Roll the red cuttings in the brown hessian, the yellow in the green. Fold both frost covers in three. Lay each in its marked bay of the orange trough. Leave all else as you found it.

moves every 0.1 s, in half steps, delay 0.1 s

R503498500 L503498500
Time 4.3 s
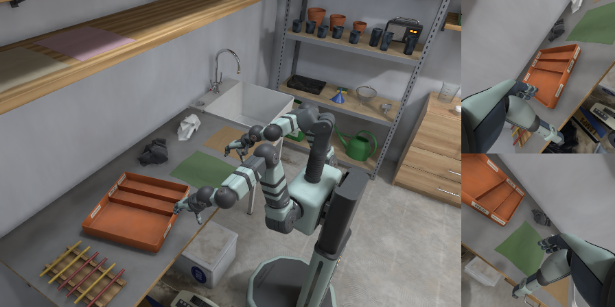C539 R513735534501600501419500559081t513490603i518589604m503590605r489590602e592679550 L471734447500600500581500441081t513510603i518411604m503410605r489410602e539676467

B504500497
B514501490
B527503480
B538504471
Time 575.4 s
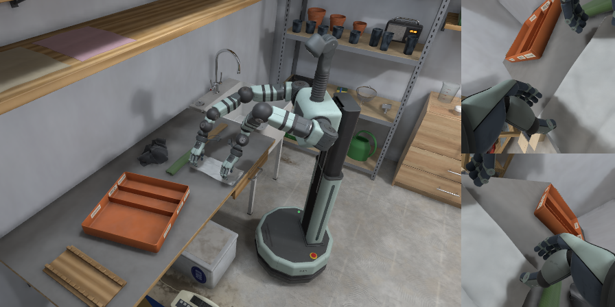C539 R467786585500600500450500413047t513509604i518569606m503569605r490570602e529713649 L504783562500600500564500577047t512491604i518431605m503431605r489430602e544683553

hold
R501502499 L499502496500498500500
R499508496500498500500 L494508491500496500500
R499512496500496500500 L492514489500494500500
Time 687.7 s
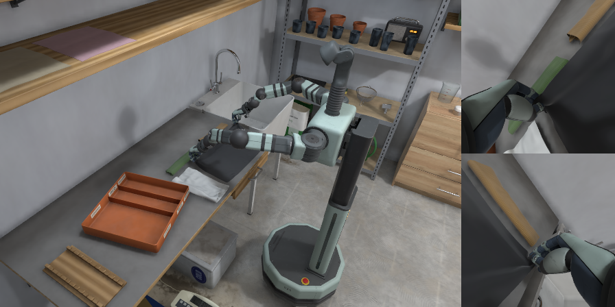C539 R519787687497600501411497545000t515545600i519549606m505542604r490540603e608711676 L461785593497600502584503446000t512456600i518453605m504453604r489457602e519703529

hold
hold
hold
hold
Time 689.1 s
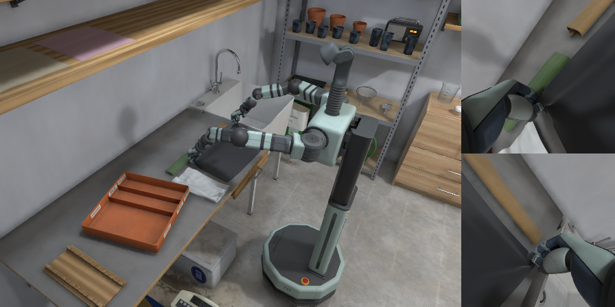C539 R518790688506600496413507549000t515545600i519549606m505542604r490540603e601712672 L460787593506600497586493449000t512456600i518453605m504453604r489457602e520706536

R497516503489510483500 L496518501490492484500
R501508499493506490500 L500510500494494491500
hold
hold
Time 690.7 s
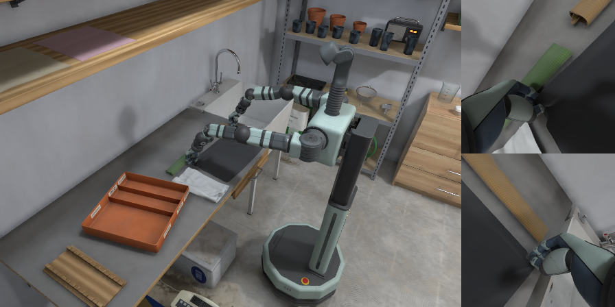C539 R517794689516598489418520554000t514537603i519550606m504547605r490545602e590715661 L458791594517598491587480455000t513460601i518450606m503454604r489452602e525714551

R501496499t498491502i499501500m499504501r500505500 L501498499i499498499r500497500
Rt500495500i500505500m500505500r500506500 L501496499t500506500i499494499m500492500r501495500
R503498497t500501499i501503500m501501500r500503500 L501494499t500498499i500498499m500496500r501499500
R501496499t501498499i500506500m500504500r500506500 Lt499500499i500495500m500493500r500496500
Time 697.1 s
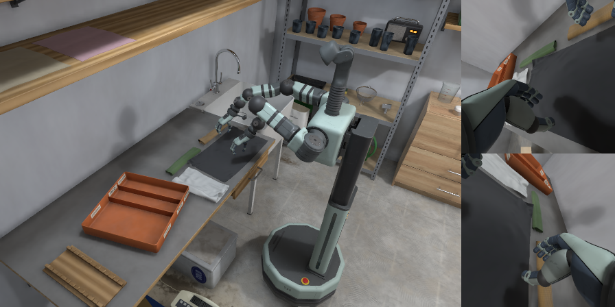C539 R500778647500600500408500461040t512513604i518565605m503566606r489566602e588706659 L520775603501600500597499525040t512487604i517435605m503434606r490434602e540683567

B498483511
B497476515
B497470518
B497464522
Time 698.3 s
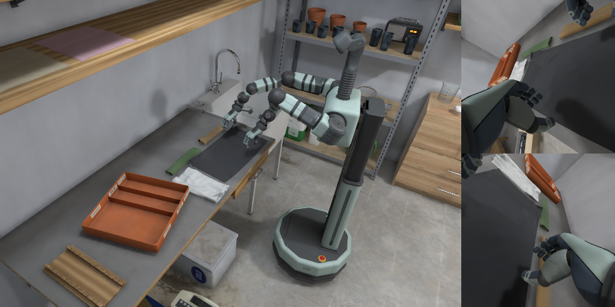C539 R510778659500600500419500442040t512513604i518565605m503566606r489566602e593706690 L538775620501600500589499546040t512487604i517435605m503434606r490434602e565683589

B495433542
B495433542
B495434541
B495436540
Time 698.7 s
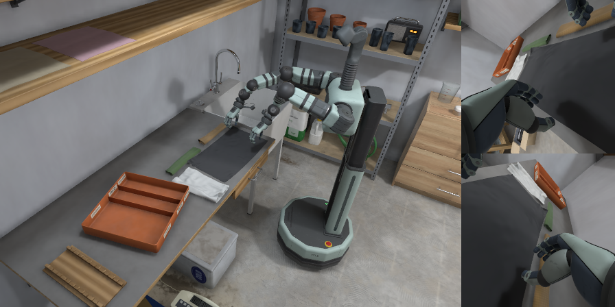C539 R514778667500600500427500432040t512513604i518565605m503566606r489566602e592706708 L547775632501600500582499557040t512487604i517435605m503434606r490434602e577684605

B496438539
B496440537
B496444535
B496448533
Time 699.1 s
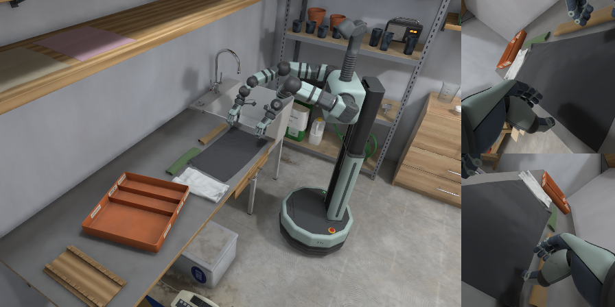C539 R516778675500600500435500424040t512513604i518565605m503566606r489566602e589706725 L553775644500600500575499566040t512487604i517435605m503434606r490434602e587684621

B496453530
B496458526
B496463522
B497469519
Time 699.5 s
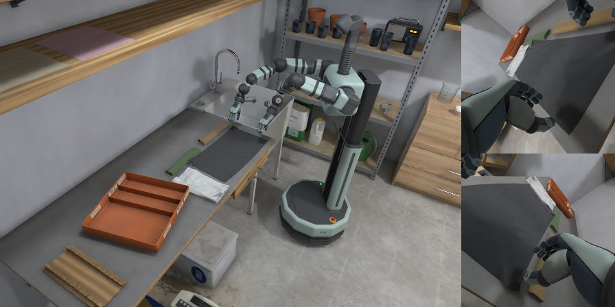C539 R518778681500600500443500418040t512513604i518565605m503566606r489566602e586706738 L557775654500600500569499573040t512487604i517435605m503434606r490434602e593683634

B498476515
B498483511
B499490507
hold
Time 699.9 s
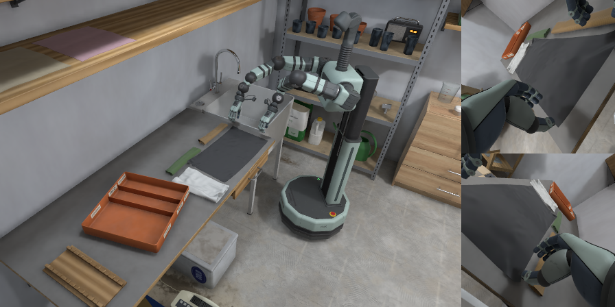C539 R519778685500600500447500415040t512513604i518565605m503566606r489566602e584706745 L559775660500600500565499576040t512487604i517435605m503434606r490434602e596683641

hold
hold
hold
hold
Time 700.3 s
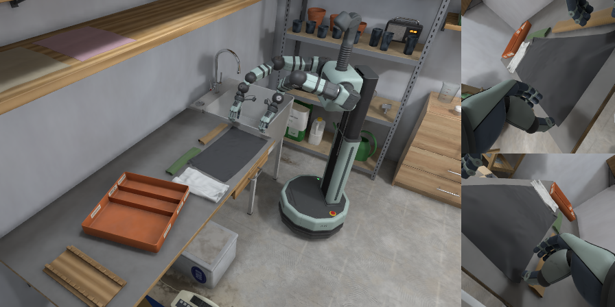C539 R518778684500600500447500415040t512513604i518565605m503566606r489566602e583706745 L559775659500600501565499576040t512487604i517435605m503434606r490434602e596683641

R503508503t500501500i500499500m500499500r500499500 L503508497499498501500t500499500m500501500r500501500
R501518501499502501500t500502500i500498500m500498500 L502520490499496501500t500498500i500502500m500502500r500502500e498510513
R499530499497502503500t501504500r500497500 L500530486499494501500t501496500e500512523
R497536500497502503500t501510498i500495499m500497499r500497500 L499536484497492503500t501489498i500506499m500503499r500503500e500514525
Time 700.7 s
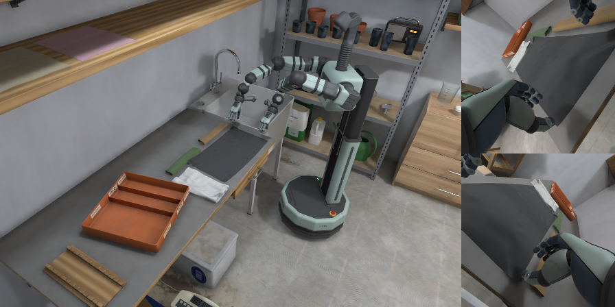C539 R518780685500600500447500415038t512514604i518565605m503565606r489566602e584707745 L559777659500600500564500577039t512486604i517435605m503435606r490435602e596684642

R499540501497502503500t500501500i500499500m500499500 L502540487497492503500t500498500i500502500m500502500r500502500
R500540500t500507499i500495499m500497499 L502540490t500495499i500503500m500503499
R503534500t500496501i500501500m500499500 L503534494499498501500t500504501i500499501m500501500
R503524500 L503526497
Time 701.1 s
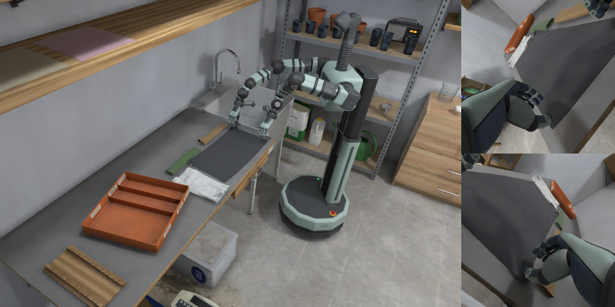C539 R517789685499600497446497416030t513519604i518562605m503563605r490563602e584713744 L559786656499600498560503580030t513481604i517439605m503438605r490437602e595689647

R503520500 L501520499m500499500
R503518500t500498500 L503520500
R504516499 L503516500
R503510500 L503510500
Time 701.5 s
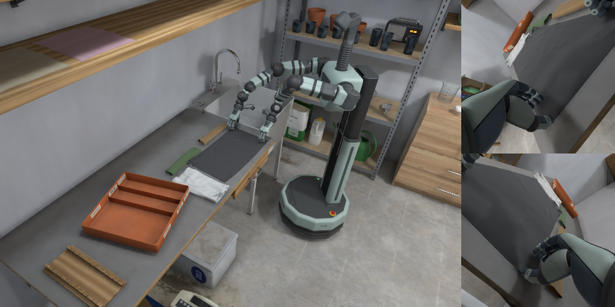C539 R517794685499600497446497416033t513517604i518562605m503562605r490563602e584717742 L558791656498600497560503580033t513483605i517438606m503438605r490437602e595693648

R503504500 L501504499
hold
hold
hold
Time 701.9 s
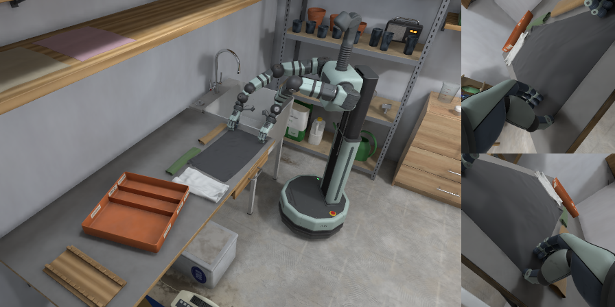C539 R517796685498600497446497416033t513516604i518562605m503562605r490563602e584718741 L558793656498600497560503580033t513484605i517438606m503438605r490437602e595695648

R504500499 L501502499
R504504499
R504506499 L504504499t500499500
R504508499
hold
Lt499500500
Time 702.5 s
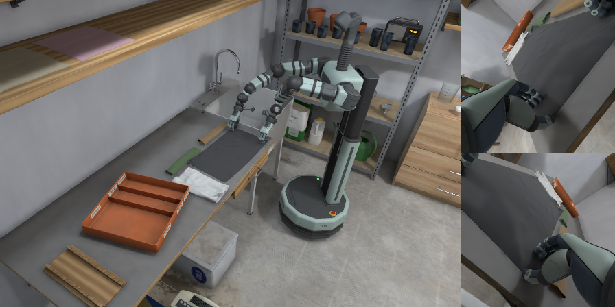C539 R517796685498600497446497416033t512516604i518562605m503562605r490563602e584718741 L559793656498600498560503580033t513483604i517438606m503438605r490437602e595695648

hold
L501506499
hold
Rt501501501 Lt499500500
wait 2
R503508500t500503500i500498500m500499500r500498500 L500504497501500499500i500502499r500503500
Rt501507499m500498500r500494500 Lt500492499i500506499m500502500r500506500
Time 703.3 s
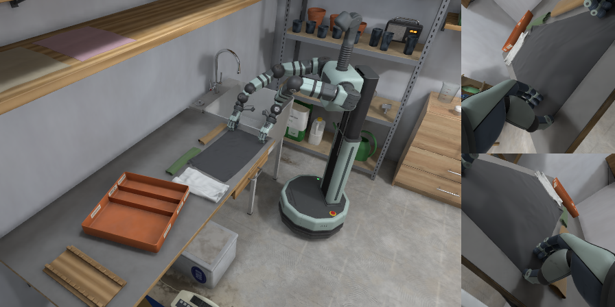C539 R517796684498600498446497416033t512516605i518562605m503562605r490563602e584718740 L559793656498600498560503580033t513483604i517438606m503438605r490437602e594695648

R501508499t500503499i500500501m500499500r500499500 L500504494503500497500t501480495i500512497m500505499
R501506496t500501499i500498500m500498500r500498500 L499504493504500496500t503468489i500518495m500509498
R500506494t500501500i500496500m500496500r500498500 Lt504467486i500519494m500511497r500503500
R500506494t501510499i500496499m500498500r500496500 L500504497t503479490m500510498r500504500
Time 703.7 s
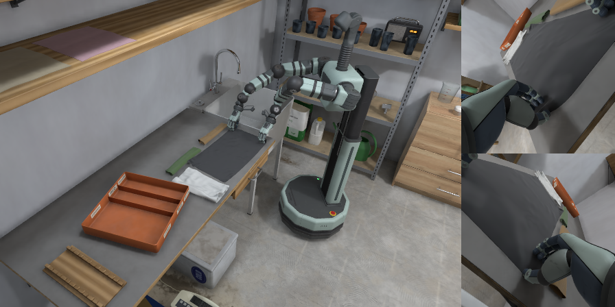C539 R517796684499600498446497416033t512515604i518561605m503560605r489560602e584718740 L558793655500600500560500580009t514467601i517449603m503441604r490443602e594695646

R501506496t500501500i500499500r500499500 L500504497i499513495m500508498r500505500
R501506496i500498500m500497500r500498500 L499502496t501489495i499512497m500504500r500506500
R500504494i500497501m500496500r500496500 L497504494t501490496
R500504494m500495500r500496500 L497504491t501492497i500511497r500504500
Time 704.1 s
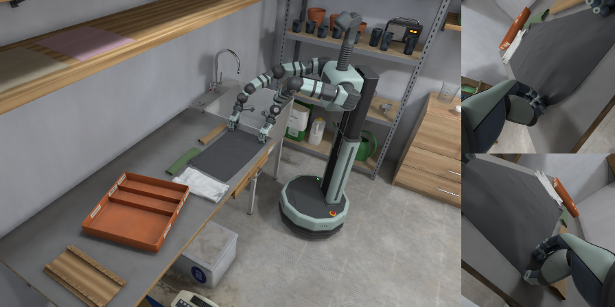C539 R517796684498600498446497416032t513513605i518557605m503557605r490557602e584719738 L558793655500600501560499580000t514461599i517451604m503451603r490449602e594694646

R500504494i500495500m500495500r500496500 Lm500502500r500504500
R500504494t500509499i500497499m500499500r500496500 L497506491t501492497i499509497
R500504494t501520497i500492497m500498499r500496500 L497504491t502485493i499513495m500504499
R499504493t500503500i500497500m500498500r500498500 L497504491t502484493i499513495
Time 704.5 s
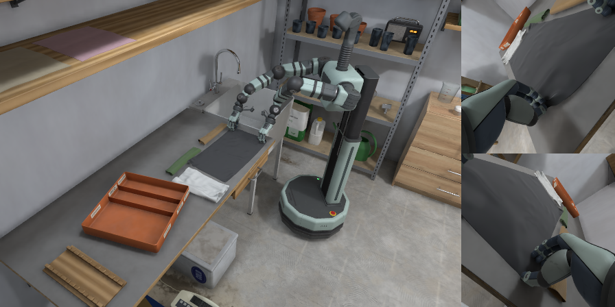C539 R516796683498600498446497416027t512512604i518552605m503552605r490551602e584719737 L557793655500600501560499580000t514462600i518452604m503452603r490453602e594694645

R500504492i500498501m500496500r500497500 L497504491t503479489i499517493m501506498r500501500
R502504493i500500502 L496504490t503477487i499518492r500501500
R501506496i500496500m500496500r500495500 L496504490t503477486i499520491m501506497r500502500
R501506496i500494500m500496500r500495500 L499504490t504476486m500506497
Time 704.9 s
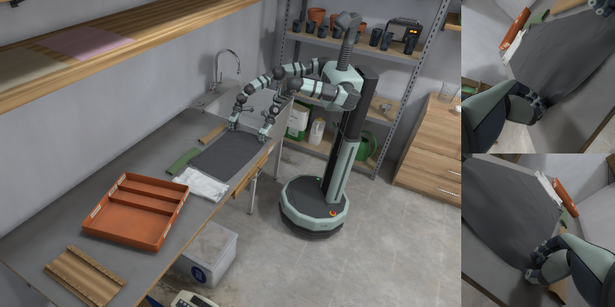C539 R516796682498600497446497416021t512516604i518550606m503549605r490549602e585719735 L557793654500600501560499580000t513462600i516452604m504453603r490454602e594694645

Ri500494499m500496500r500495500
Ri500494499m500495500r500495500 Lt504476486m500507497r500501500
Ri500495499m500495500r500495500 Lt504475485i499521490
R503508500m500495500r500495500 Lr500501500
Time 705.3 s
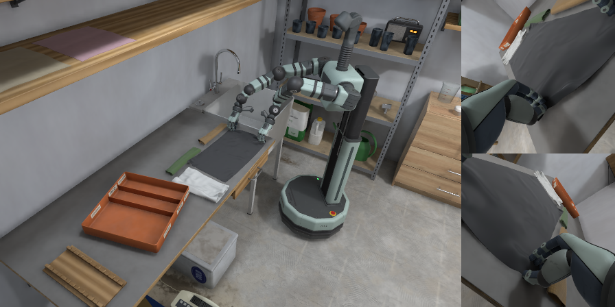C539 R515796682498600498446497416017t512514604i518543605m503544605r489543602e585720734 L557793653500600501560499580000t514462601i517452605m503454603r490456602e594694644

Ri500497499m500495500 L499504496
Rt501509500i500499500m500499500 L499504496m501507497r500501500
Rt502524495i499492496m501496497
Rt504537487i498485492m501492494 Li498521490
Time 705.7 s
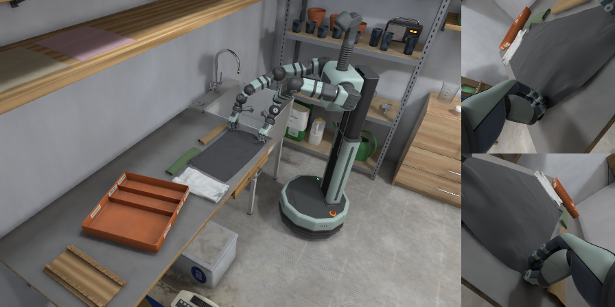C539 R515796681498600497446497416013t512514604i518540604m503540606r489538602e585720734 L557793653500600501560499580000t514462601i518452605m504454603r490457602e594694644

R503508497t505542482i497481489m501489494
Rt504529485 Lt503474485
Rt505525487 Lr500501500
Rt506526487i497484490m501493497 Lm500507496
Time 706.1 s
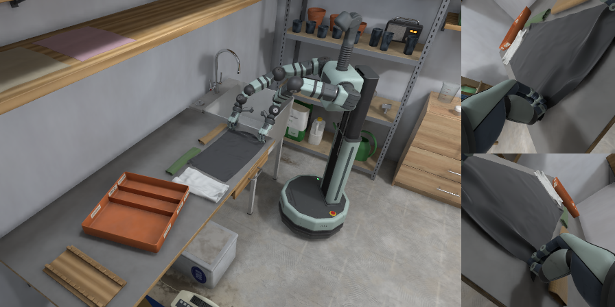C539 R515797682498600498446497416000t511533601i517534603m504534602r489538602e585720734 L557793653500600501560499580000t514461601i518452605m504454604r490457602e594694644

Lt503474484i498522489m500508496
Rt506526486m501493496
Rt506527485
R501500499 L500502494
R501496499 L500498494
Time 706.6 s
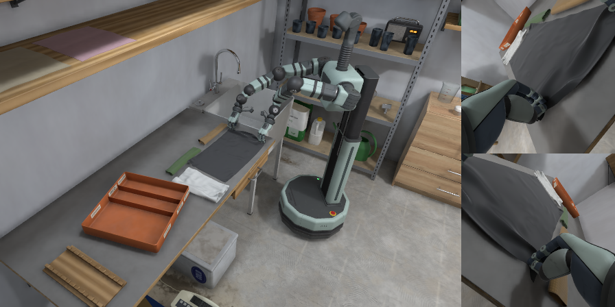C539 R515797682498600497446497416000t511535601i517535603m504534603r489538602e585720734 L556793653500600501560499580000t514461601i518452605m504454604r490458602e594694644

R503490497 L500492497
R504482499 L501484499
R506472500 L503474497
R506466500 L503468497
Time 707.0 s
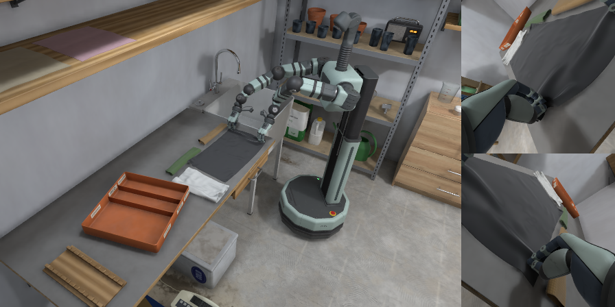C539 R515794681498600498446497416000t511536601i517535603m504535603r489538602e584717736 L556791653501600501560499580000t514461601i518451606m504454604r490458602e594691643

R504476499 L503478497
R503492500i498485490m501494495r500502500
Ri498486492m501496496r500504500
Rt506524486i498487492m501496496
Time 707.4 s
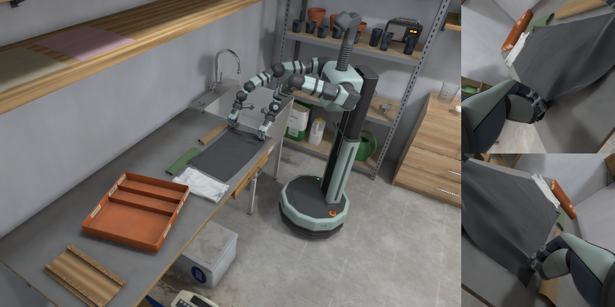C539 R515791681498600497446497416000t511536601i517535603m504535603r489538602e584716737 L556787652500600501560499580000t514461601i518451606m504454604r490458602e595689643

Rt504516491i500492495m500498498
Rt503507496i500496498m500501500
Rt502499499i502501500m500503501
Rt501493501i503503501m500504502
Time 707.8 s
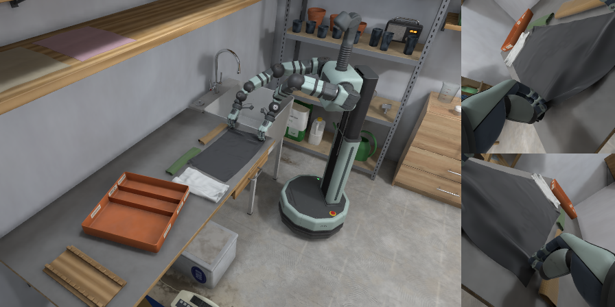C539 R515791681498600497446497416000t510537601i516538604m503538603r489542602e584716737 L556787652500600501560499580000t514461601i518451606m504454604r490458602e595689643

Rt500493501i501503501
Rt500494502i500503502m500503502r500501500
R504498499t500498502i500504502m500504501r500503500
Rt500497502i500508501m500508501r500507500
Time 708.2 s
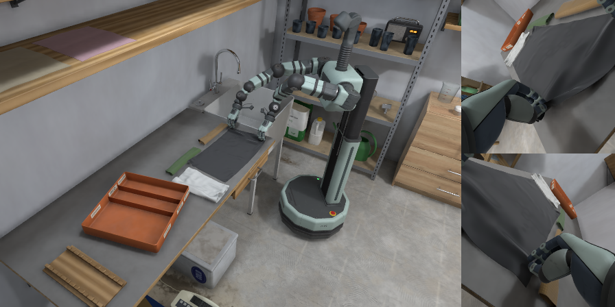C539 R515791681498600497446497416000t511530602i520541605m503542605r489542602e584716737 L556787652500600501560499580000t514461601i518451606m504454604r490458602e595689643

R506496497501500499500t501498501i500509500m500508500r500507500
Rt501499501i500509501
R506496497t501497501i499507500m500506500r500506500
R506498497503498500500i499503500m500503500
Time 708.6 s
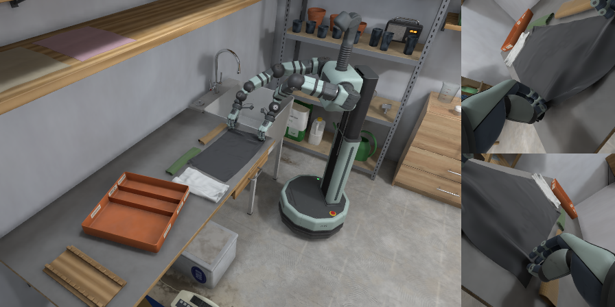C539 R515791681499600498446498416011t512528604i519551606m503550606r489549602e584715736 L556787652500600501560499580000t514461601i518451606m504454604r490458602e595689643

Rt501495501i498504499m501505500r500507500
R506496497t501499500i499501499m501502499r500502500
R506496497t501496500i499504499m501504499r500504500
R504498499501500499500t500499500i500501500m500501500r500501500
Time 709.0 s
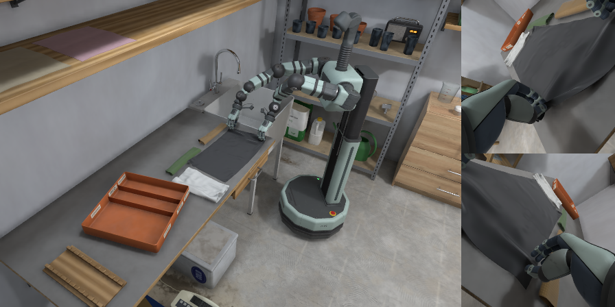C539 R515790680499600499446499416018t512524605i518554605m503555605r489555602e584715735 L556787652500600501560499580000t514461601i518451606m504454604r490458602e595689643

R504498499t500495500i500505500m500504500r500505500
R506498497t500497500i500502500r500503500
R506498497t500494500i500505500m500506500r500505500
R506500497501498499500t500498500i500502500m500502500r500501500
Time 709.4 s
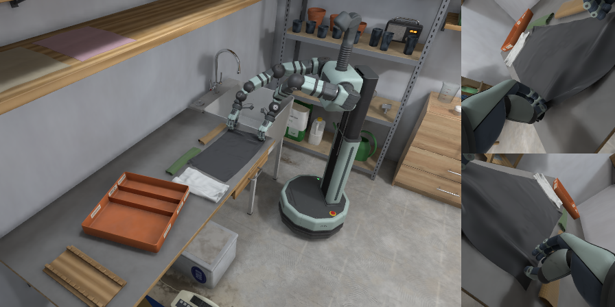C539 R515790680500600500446500416025t512521604i518558605m503558605r489559602e584715734 L556787652500600501560499580000t514461601i518451606m504454604r490458602e595689643

R506506497t500496500i500504500m500504500r500504500
R506512500t500494500i500506500m500506500r500506500
R504518501t500493500i500507500m500507500r500507500
R506518500
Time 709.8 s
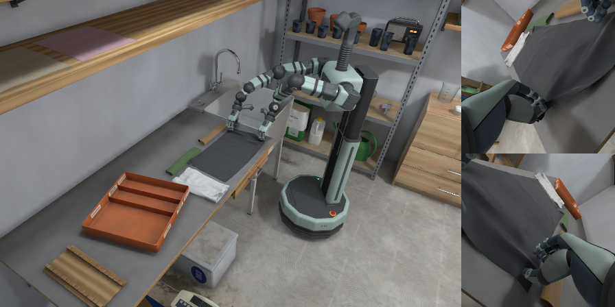C539 R516792679501600501447501415034t512516604i518563605m503563605r489563602e584716732 L556787652500600501560499580000t514461601i518451606m504454604r490458602e595689643

R506514500
R504508501
hold
hold
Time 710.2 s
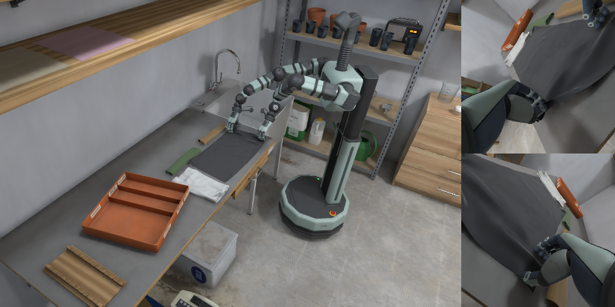C539 R515795679501600501447501415044t512511604i518567605m503568605r489568602e585719730 L556787652500600501560499580000t514461601i518451606m504454604r490458602e595689643

R506498500
hold
R506500500
R506502500
R506504500
R507506502
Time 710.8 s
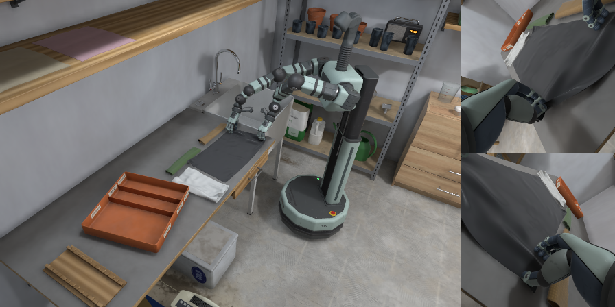C539 R515796679501600500447501415044t512511604i518567605m503568605r489568602e585719729 L556787652500600501560499580000t514461601i518451606m504454604r490458602e595689643

R507508502
hold
hold
hold
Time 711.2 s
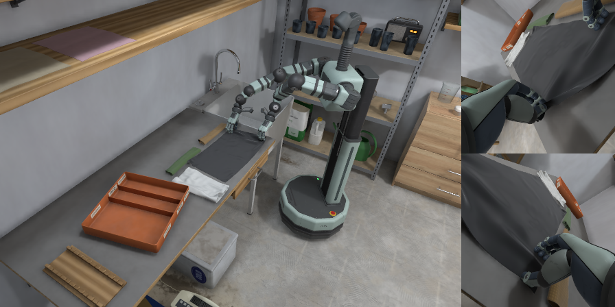C539 R515796679500600500447501415044t512511604i518567605m503567605r489568602e585720728 L556787652500600501560499580000t514461601i518451606m504454604r490458602e595689643

Rt501502500i500499500r500497500
R506508500t501510499i500495500m500498500r500494500
Rt502521497i500489499m500495500
R504506499t503534491i499482497m500491499
Rt504537486i499478494m500488497r500497500
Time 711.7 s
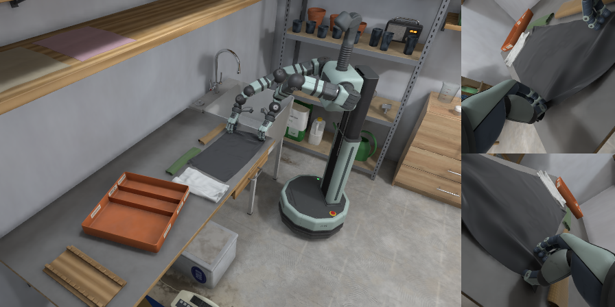C539 R515796679500600500447500415032t513519604i518563605m503565605r489563602e586720728 L556787652500600501560499580000t514461601i518451606m504454604r490458602e595689643

Rt502524490i500483495m500488497r500494500
R507506504t500506498i500492498m500490498r500492500
R506504503t500498503i500495500m500497501r500493500
Rt499496503i500496500
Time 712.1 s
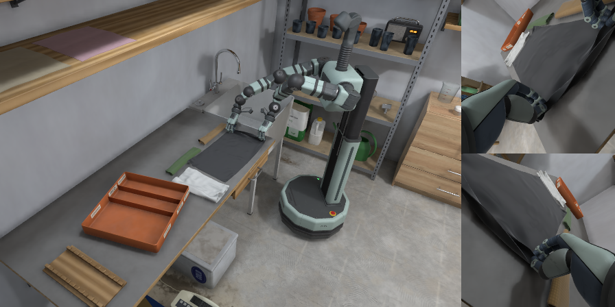C539 R515797678500600500447500415000t515541598i517552603m503554603r489556602e586721726 L556787652500600501560499580000t514461601i518451606m504454604r490458602e595689643

R506508503t499491504i500500501m500501501r500501500
R504508501t498487504i500503501m500501501
Rt498486505i500505502m500502502
R507508502t498491503i500504502m500500502r500499500
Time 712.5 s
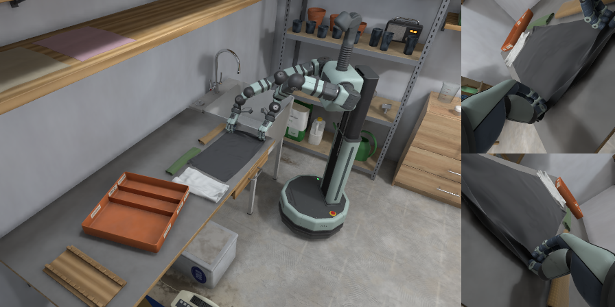C539 R514796678500600500447500415008t514531602i517550604m503554604r489556602e587722724 L556787652500600501560499580000t514461601i518451606m504454604r490458602e595689643

Rt499500501i500502501m500502501r500495500
R507508502t500511497i500496499m500499500r500494500
R506508500t501520491i500490496m500496498
Rt503528485i500485493m500492497
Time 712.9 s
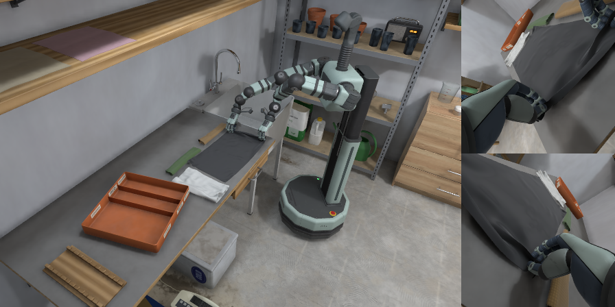C539 R514796677500600500447500415006t514533602i517550604m503553604r489551602e587722723 L556787652500600501560499580000t514461601i518451606m504454604r490458602e595689643

R506506500t503525485i499484493m500492497r500498500
Rr500499500
Rr500499500
R504504501t505524485i502483493m501493497r500499500
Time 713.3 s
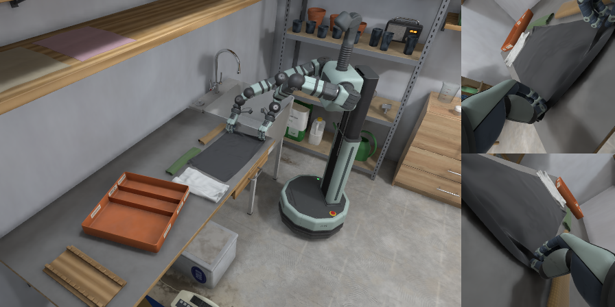C539 R514797677500600500447500415000t512538601i514549603m502551603r489549602e588723721 L556787652500600501560499580000t514461601i518451606m504454604r490458602e595689643

Rt505525485
R504506501m501492497r500499500
Rr500499500
hold
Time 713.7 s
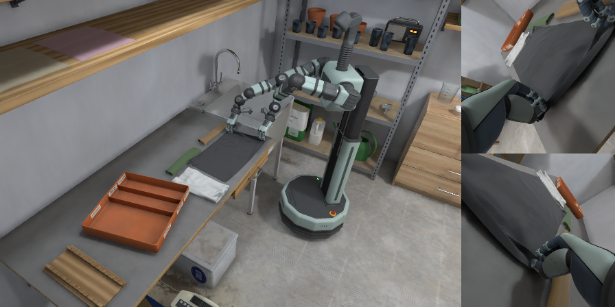C539 R514796677500600500447500415000t512537601i514549604m503550604r489548602e589725719 L556787653500600501560499580000t514461601i518451606m504454604r490458602e595689643

Rt505526485i502483493r500499500
hold
R507506502
R510506499501500499500t503525485i495483492m501492497r500499500
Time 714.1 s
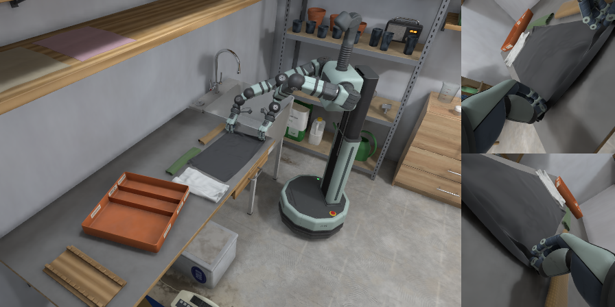C539 R513796677500600500447500415000t515540601i524547604m503548603r489547602e588725719 L556787653500600501560499580000t514461601i518451606m504454604r490458602e595689643

R513506499i493484493r500498500
hold
Ri499481491
Ri501480491
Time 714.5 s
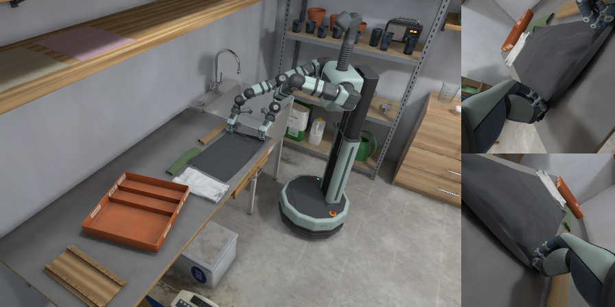C539 R514796676500600500447501415000t512541601i516549604m502548603r489545602e589725719 L556787652500600501560499580000t514461601i518451606m504454604r490458602e595689643

hold
Rt505524485
hold
Rm501492497r500499500 L501498499
R510504502
